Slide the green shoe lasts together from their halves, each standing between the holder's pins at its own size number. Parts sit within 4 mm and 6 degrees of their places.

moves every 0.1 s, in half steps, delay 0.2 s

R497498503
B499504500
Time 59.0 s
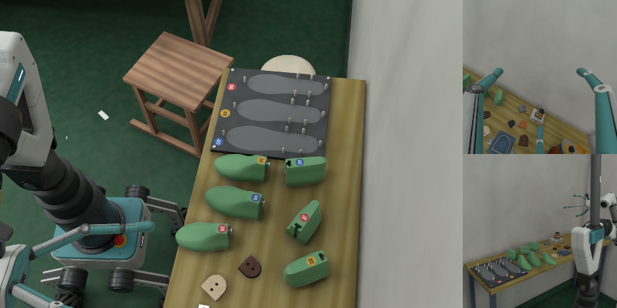C559 R457652283595529490489504401175t500404700i583548700m417548700e362706251

B496515500
B492530500
B488544500
B485554500
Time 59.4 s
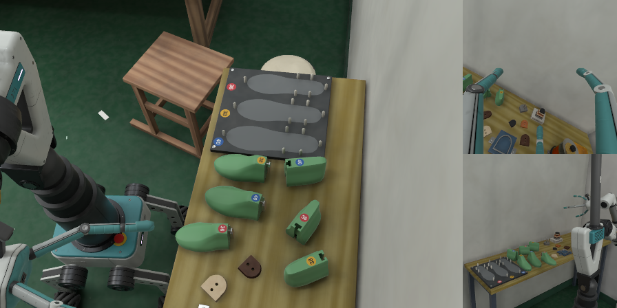C559 R457653285595529491489505401175t500404700i583548700m417548700e361706253

B484560499
B484559499
R500496500 B485554500
B487544500
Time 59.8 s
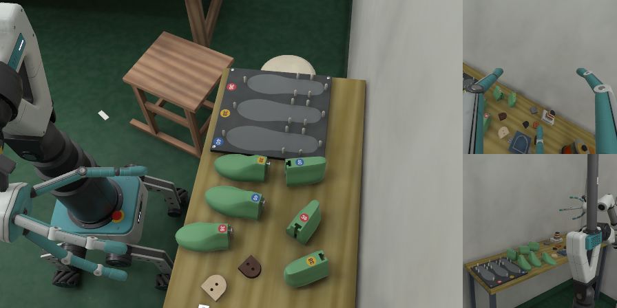C559 R451652310595529490489504401175t500404700i583548700m417548700e357703273

B491532500
B495517500
hold
hold
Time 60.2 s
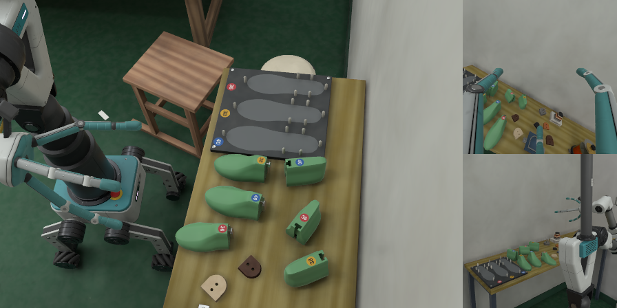C559 R448652328595529490488503401175t500404700i583548700m417548700e352706294

hold
hold
hold
hold
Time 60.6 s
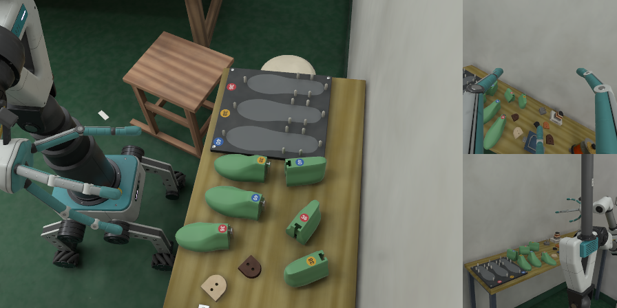C559 R448653325595529490488505401175t500404700i583548700m417548700e352707296

hold
hold
hold
hold
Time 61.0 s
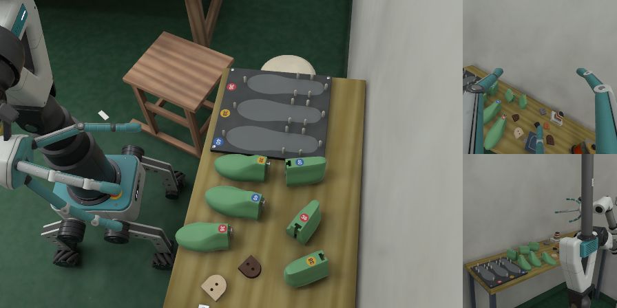C559 R448652327595529490488504401175t500404700i583548700m417548700e352706295

R504498509500496500500t500503500i498499500m502499500
R511498521501488502500t500508500i493496500m507496500
R525500539501476502500t500512500i490494500m510494500
R539502555503464503500t500511500i490495500m510495500
R554504577510450502500t500511500i491495500m509495500
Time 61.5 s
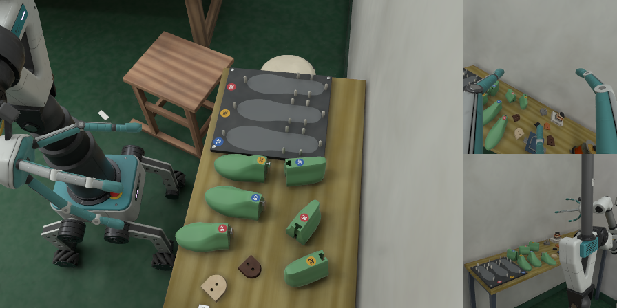C559 R449653328595530492491504401171t500408700i580546700m420546700e352705295

R568502595518438501500t500511500i491495500m509495500
R582500606530430500500t500510500i491494500m509494500
R589498608543428499500i491495501m509495501
R594498599554434505500t500501500i500500499m500500499
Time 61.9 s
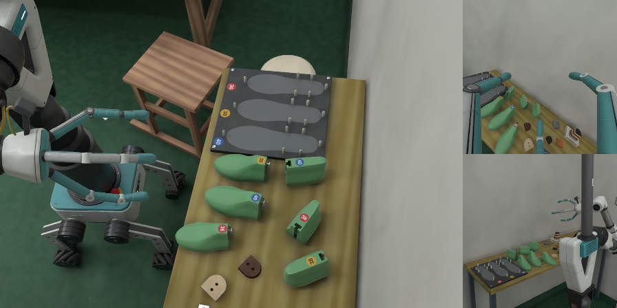C559 R457654341593531517515509402140t500424700i566538700m434538700e354705295

R596500588561442511500t500502500i499499500m501499500
R596504577564454523500t500513500i485492500m515491500
R590510575563462532500t500501500i499499500m501499500
R578516578555466544500
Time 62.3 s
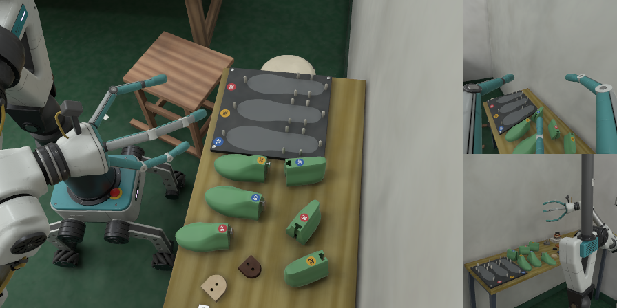C559 R471653360578523558550534420128t500430700i561535700m439535700e361703293

R566522583545470555500
R546524587530474561500e586446494
R527528590517478565500i501501500m499501500e599468508
R514532594504482566500e618492526
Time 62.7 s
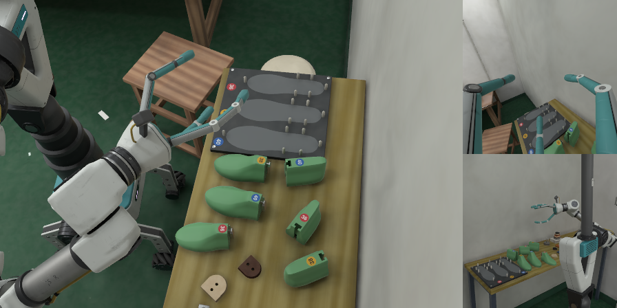C559 R484655374559515580552568449124t500431700i559534700m441534700e373696291

R507544599488488568500e628488535
R505558598471496569500e629466537
R512578584452510561500e620444536
R525594563441524551500
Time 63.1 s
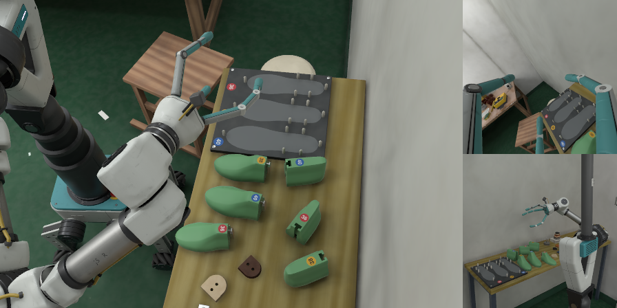C559 R486661389541529587528586458125t500431700i560535700m440535700e392691294

R546608537433536533500
R565616514430542514500
R580620490429540495500
R590622473430532479500
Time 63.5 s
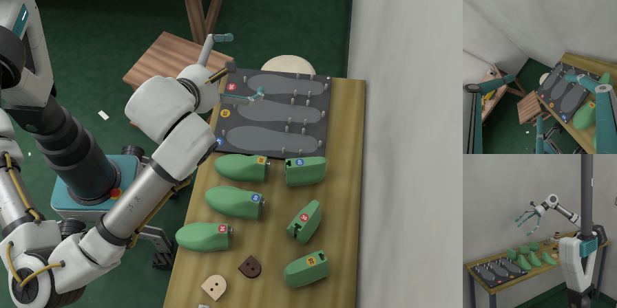C559 R490679399533564570496575433125t500431700i560535700m440535700e411682300

R596620455431522466500
R597616446433510459500
R586608442436496456500
R574600443441484458500
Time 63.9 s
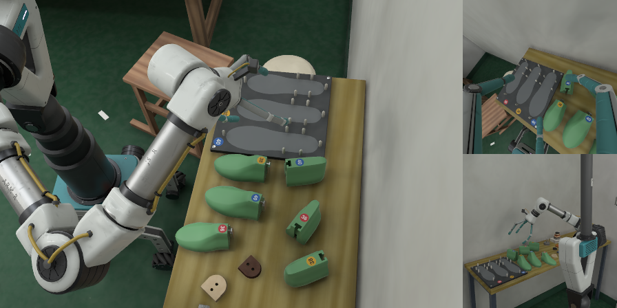C559 R505701394548581532485544412125t500431700i560535700m440535700e421678306

R553586451450478465500
R537570460460476473500
R521550474471480482500
R511532485480486489500
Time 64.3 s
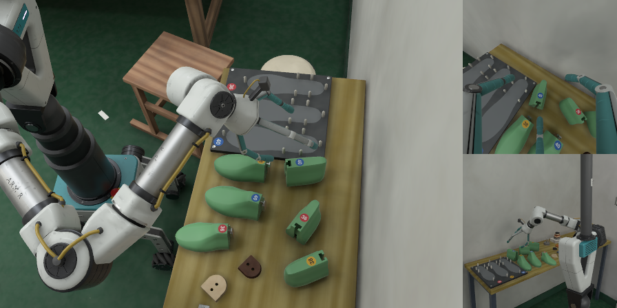C559 R520718382566575508497514401125t500431700i560535700m440535700e420682306

R504516494
hold
hold
hold
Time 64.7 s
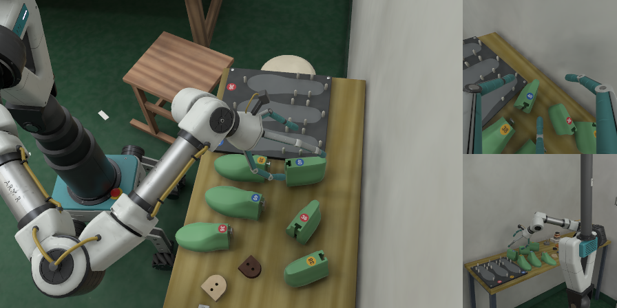C559 R523725378571570505506501400125t500431700i560535700m440535700e418684305

hold
hold
R497496503
R496494506
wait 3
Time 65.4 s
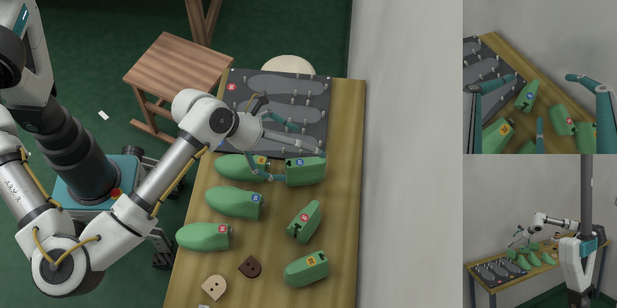C559 R523725379571570505507500400125t500431700i560535700m440535700e418684305

R503514501t500501500i499500500m501500500
R509532501t500506500i494497500m506497500
R516558502t500511500i490494500m510494500
R520574502t500511500i490494500m510494500
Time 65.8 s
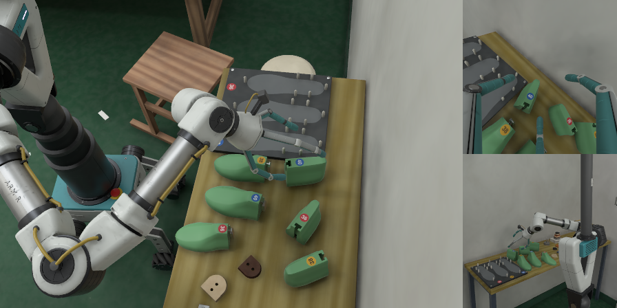C559 R524726379572570505507500400124t500432700i559535700m441535700e418684305

R520576502t500511500i490494500m510494500
R516568502t500511500i490494500m510494500
R512550503499498498500t500512500i490494500m510494500
R506534504t500512500i490494500m510494500
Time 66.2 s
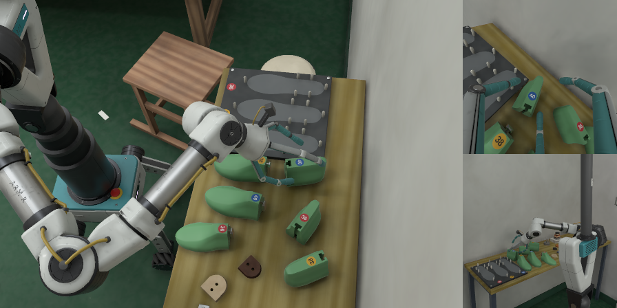C559 R527737379571570505507500400093t500447700i546527700m454527700e418688307

R503516503t500512500i490494500m510494500
R500506504t500512500i489494500m511494500
Rt500513500i489494500m511493500
R499498507t500513500i489494500m511493500
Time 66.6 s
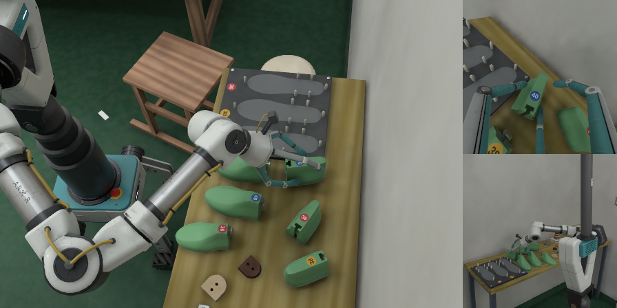C559 R529743379572570505507500400062t500464700i533519700m467520700e418691308

R499496507t500501500i489493500m511493500
Ri489493500m510491500
Ri491494500m510491500
Rt500515497i491495496m509493496
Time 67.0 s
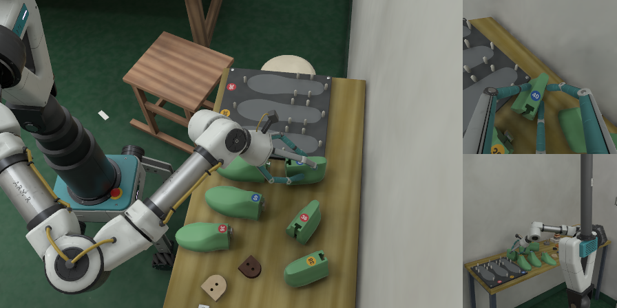C559 R529743380572570505507500400036t500471700i518511700m481514700e418692308

Rt500526493i483490491m518488491
R497498503t500533489i475484486m524483486
Ri478480488m518482490
Rt500525492i485480491m509483494
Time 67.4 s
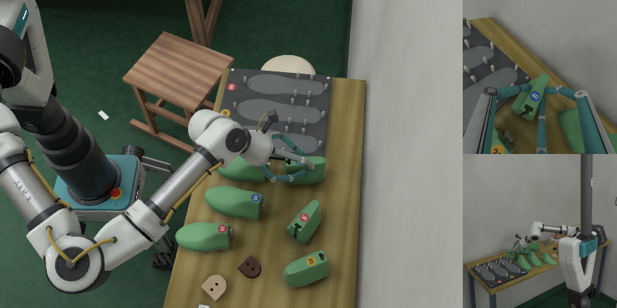C559 R529743380572570505507500400023t500474699i510510698m492511697e418692308

Rt500519494i492482494m502486497
R499494503
R499476503498502501500t500522494i493482495m501487498
R499452507498506501500t500524493i493483494
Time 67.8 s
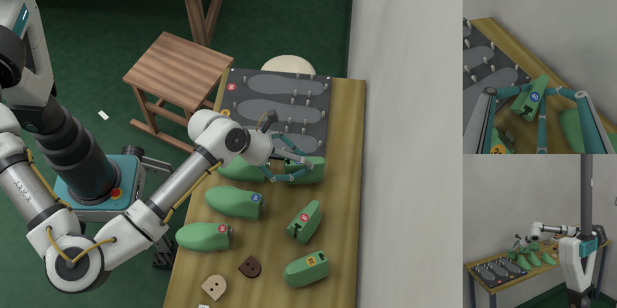C559 R528743380572569505507500400022t500473699i509510697m493510696e418692308

R496418528498512501500t500525493i492481494m503487497e536472517
R493400555498518501500t500528491i489479492m507484495e560468540
R490422593497520503500t500530490i487477490m509483493
R488458620497522503500t500529490i485475489m510482493
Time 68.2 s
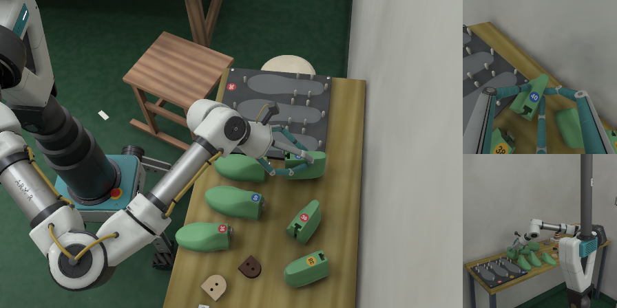C559 R528736381571570502504499400022t500473699i509509697m492510697e421690309

R487490614497518503500i486475489
R488502590498512501500m509482494
R491502551i487475490m508483494
hold
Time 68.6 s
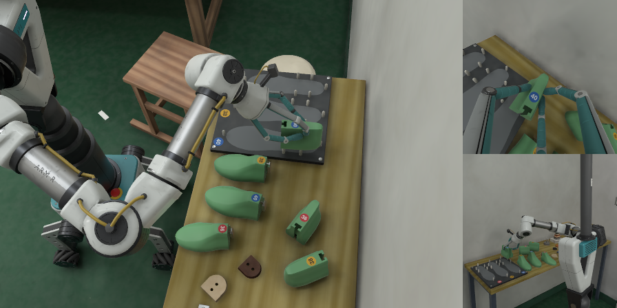C559 R527729398570571493492498400021t500473699i509509697m492509696e435688323

Rt500530490i488474490m507483494
hold
Ri489473490m506483495
hold
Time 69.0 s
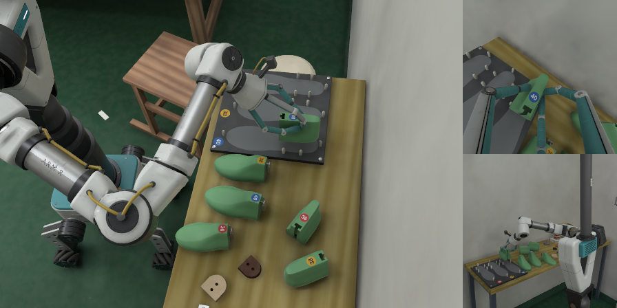C559 R526730402570571492491497400021t500473699i509509697m492509696e439689328

R498502501
R500514500501502502500m505483495
R499524498500504504500
R500532500i489474491m504482496
R498532501501502502500
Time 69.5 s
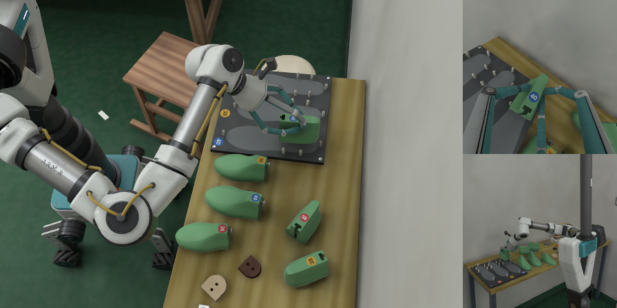C559 R526731402569572492490498400021t500473699i509508697m492509696e438689328

R498530501502502499500
R498526501
R498522501502502499500t500531490i491475491m504482496
R499516503502502499500
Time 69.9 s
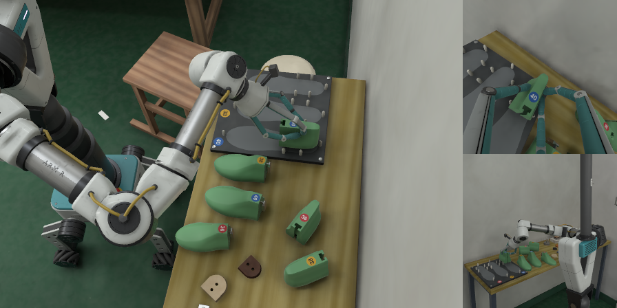C559 R527737402568572491489498401021t500472699i508508697m492508697e438692328

Rm503481496
hold
Ri490476491m501481496
hold
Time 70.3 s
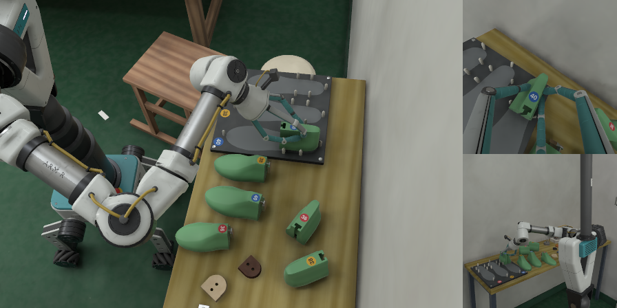C559 R527740402569572491488499401021t500472699i509508697m493508697e437694329

hold
R499496503t500516496i493490496m502493498
R499490503t500501500i499500500m500500501
R499472503t500499500i501500500m499500500
R497448499t500498500i502500500m499500500
